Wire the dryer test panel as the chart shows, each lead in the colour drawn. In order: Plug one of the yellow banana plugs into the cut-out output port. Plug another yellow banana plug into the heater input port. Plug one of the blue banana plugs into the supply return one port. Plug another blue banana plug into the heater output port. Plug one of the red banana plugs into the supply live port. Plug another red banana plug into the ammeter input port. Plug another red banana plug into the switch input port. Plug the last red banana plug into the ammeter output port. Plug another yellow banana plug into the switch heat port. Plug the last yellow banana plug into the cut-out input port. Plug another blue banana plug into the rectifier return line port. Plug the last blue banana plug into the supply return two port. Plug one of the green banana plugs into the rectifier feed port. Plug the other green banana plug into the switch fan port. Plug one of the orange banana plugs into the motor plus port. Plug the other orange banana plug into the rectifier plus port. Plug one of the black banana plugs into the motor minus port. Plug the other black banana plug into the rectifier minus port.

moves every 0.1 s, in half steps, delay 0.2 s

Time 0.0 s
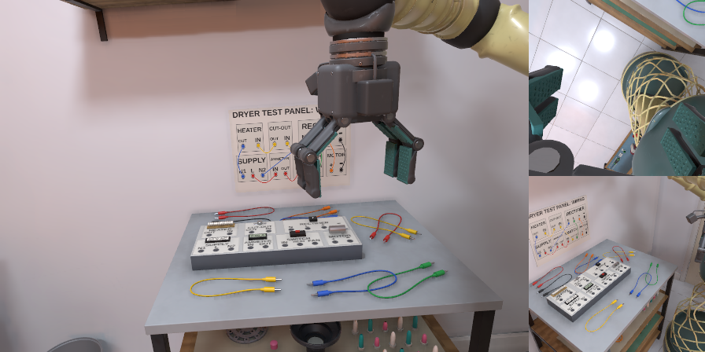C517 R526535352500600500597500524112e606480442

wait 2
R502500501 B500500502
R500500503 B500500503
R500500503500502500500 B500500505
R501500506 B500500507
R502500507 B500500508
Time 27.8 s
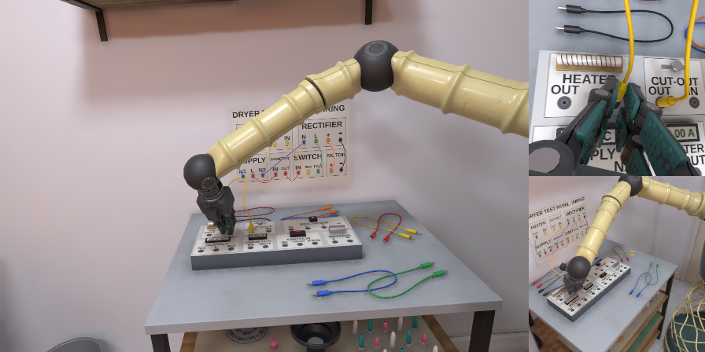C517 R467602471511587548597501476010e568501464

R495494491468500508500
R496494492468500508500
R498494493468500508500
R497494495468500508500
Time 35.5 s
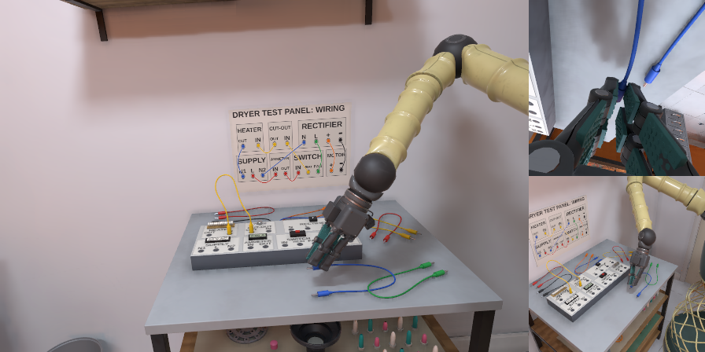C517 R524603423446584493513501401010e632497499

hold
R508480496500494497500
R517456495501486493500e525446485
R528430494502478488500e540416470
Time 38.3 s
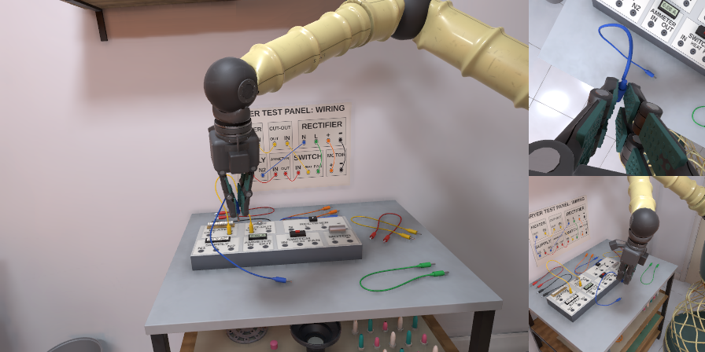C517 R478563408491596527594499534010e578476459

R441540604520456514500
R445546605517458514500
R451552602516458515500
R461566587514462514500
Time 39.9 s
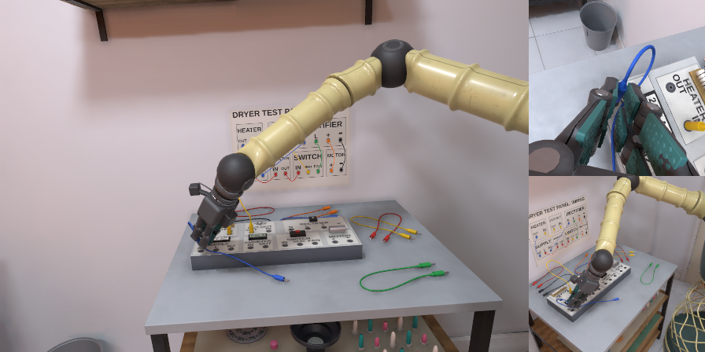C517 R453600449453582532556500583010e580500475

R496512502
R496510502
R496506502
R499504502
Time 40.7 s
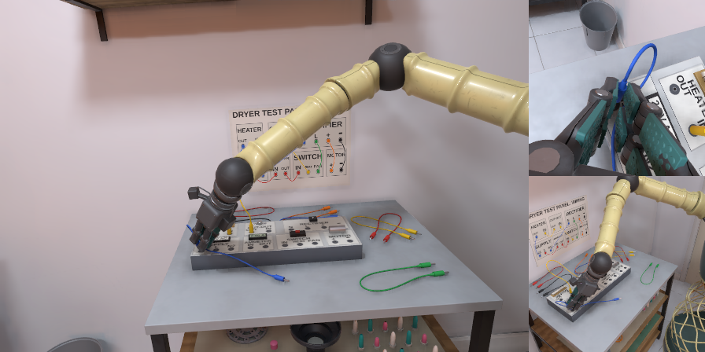C517 R452602450453582532556500583010e578502475

hold
hold
R503502497492500488500
R505498497485500477500
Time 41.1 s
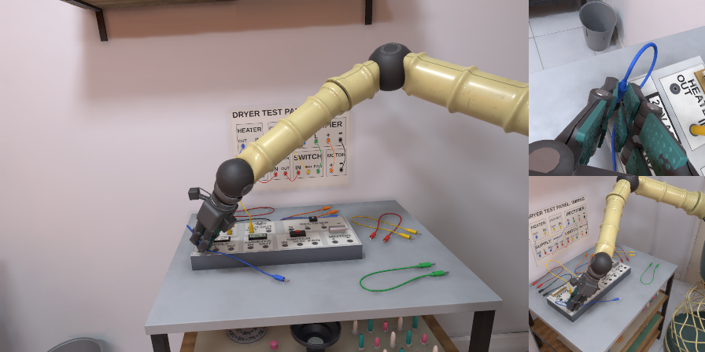C517 R452603450452582532556500583010e578502475

R507496495483500473500
R506496492482500475500
R506496492482500475500
R507496495483500473500
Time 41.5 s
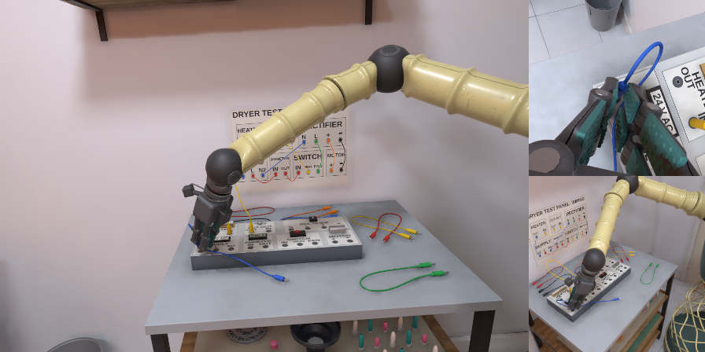C517 R453601449468592522556500583010e577504475

R504496495481500472500
R504496495481500472500
R501496498483500473500
R499498502482500475500
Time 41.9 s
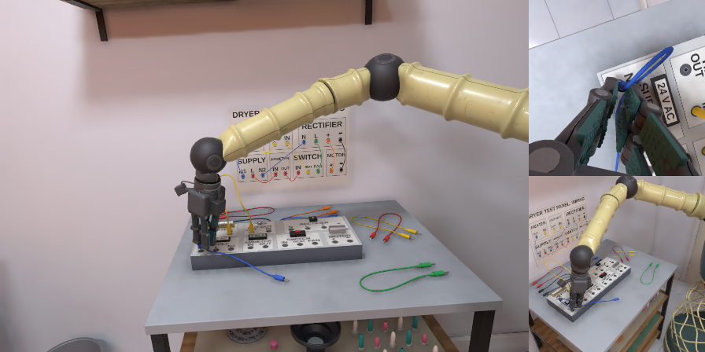C517 R454600448487599509556500583010e573510473

R497498500482500475500
R496498499485500475500
R497504497490500484500
R498512499
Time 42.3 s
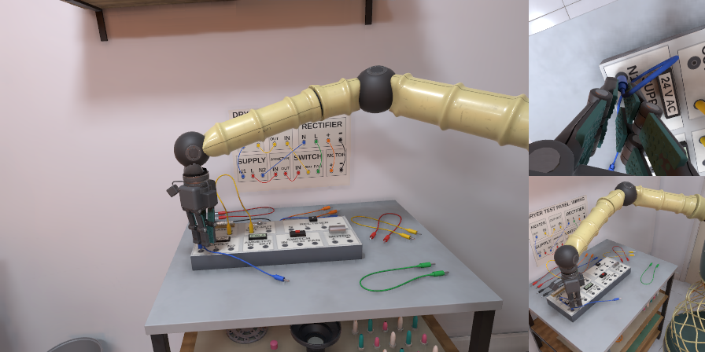C517 R454599449506600496556500583010e567517469

R501516498
R501516498
R500520500
R500524500
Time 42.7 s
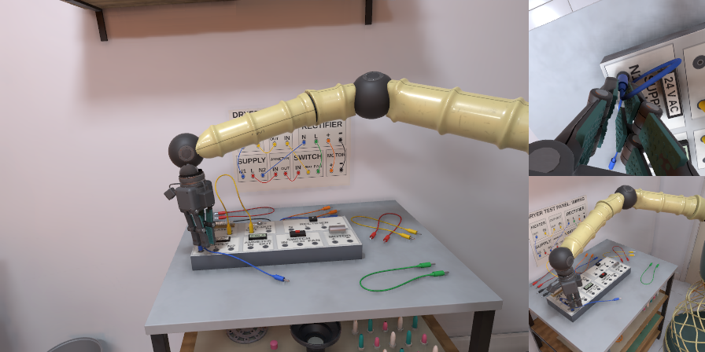C517 R454600448507600495556500583010e566518469

hold
hold
R498510499
R498506499500500497515
hold
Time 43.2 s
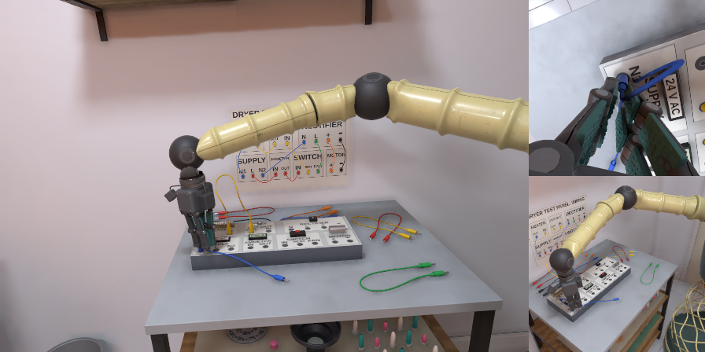C517 R454602448507600495556500583010e566519469

hold
hold
R500492500
R499480502
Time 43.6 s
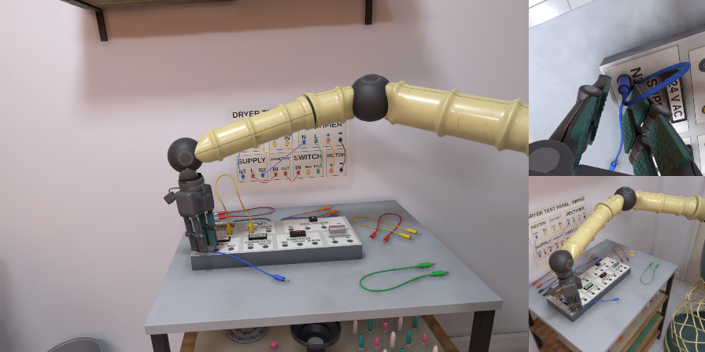C517 R454603448508599494556500583025e565520468

R500460500500500500504
R509432495497500497500
R523414490497500495508
R547414484495500491500
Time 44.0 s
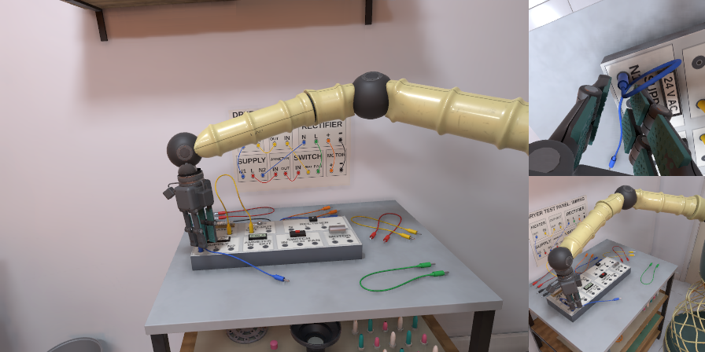C517 R454596448509599494556500583028e566516469

R571428473490500487500
R592454466490500484500
R606478465488500483500e558470539
R610504463487498481500e557486541
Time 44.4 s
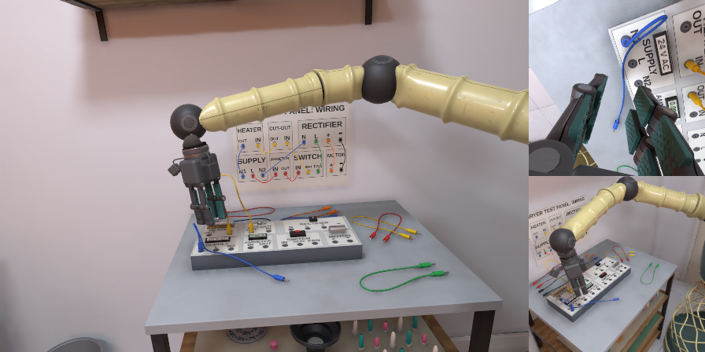C517 R466580444515598489556500583033e575507474

R607524463487500481500
R593552468488500483500
R577574472490500484500
R556590476491500485500
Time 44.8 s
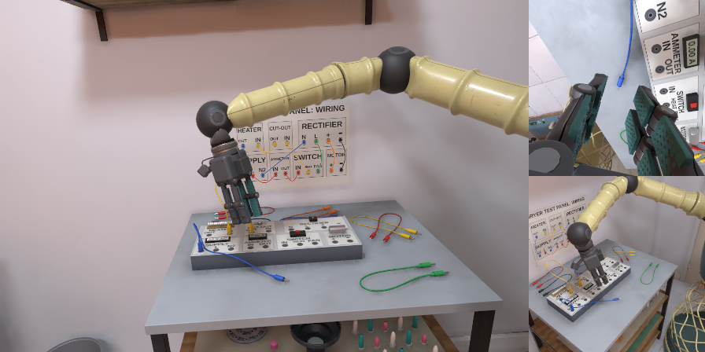C517 R489582436527595481556500583033e587506483

R539590483492500488500
R524572489494500492500
R515544494497500495500
R508520496
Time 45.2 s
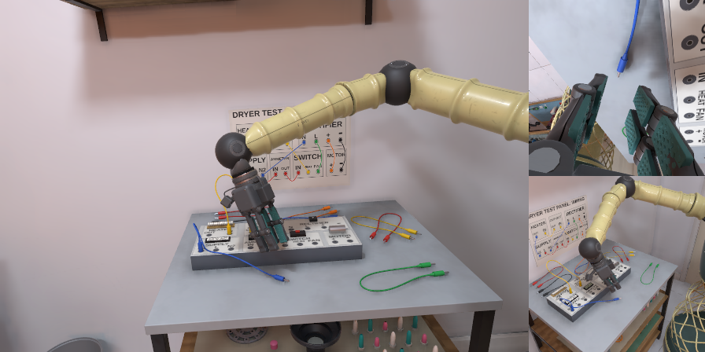C517 R500600432535590476556500583033e588516486

hold
R500502500
hold
R500502500500500500496
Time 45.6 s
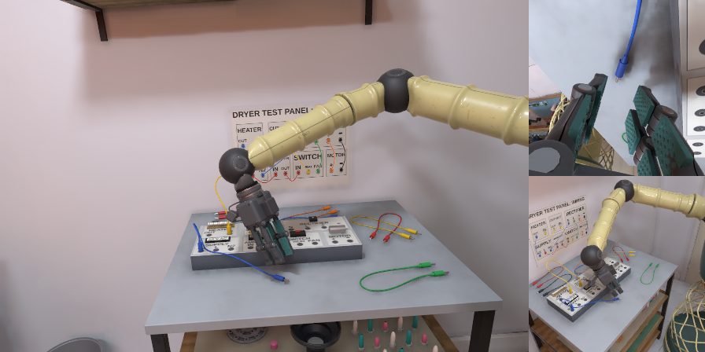C517 R501604431537590475556500583033e587518487

R498510499498500496500
R498522499495498491492
R496534499492498488500
R496540499492498488500
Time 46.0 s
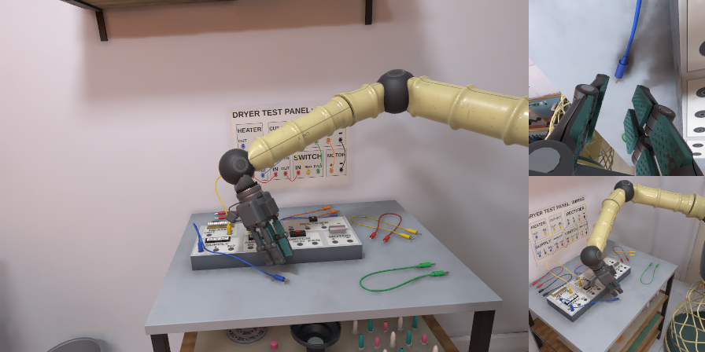C517 R501606431539589474556500583027e586521486

R497534500494500492500
R500524500498500496500
R501520498
R500518497
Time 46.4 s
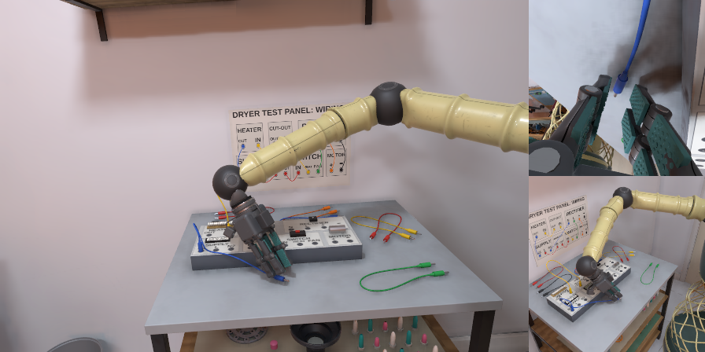C517 R500613431545584470555500583025e582527485

hold
R500508500500500500490
R500508500500500500490
R498508499500500500490
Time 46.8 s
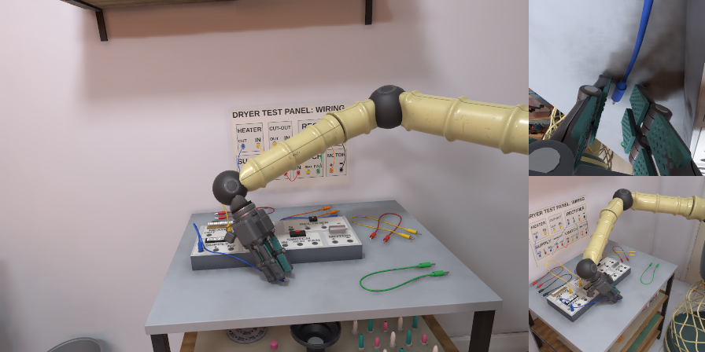C517 R500615431546584470555500584025e582528485

R500508500500500500492
R500508500500500500492
R500506500500500500495
R500506500500500500495
